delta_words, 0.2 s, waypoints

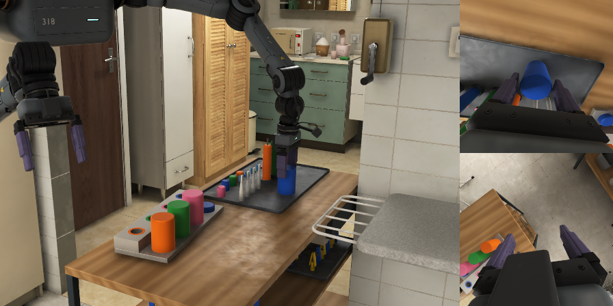R -338 325 1016, 25 89 -38, -80 -3 -60, 94. L 182 544 1610, 0 100 0, -48 0 -88, 70. Camera 619, 0 29 96, 100 -1 0

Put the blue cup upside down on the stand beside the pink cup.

R right 0 L right 0 close 16
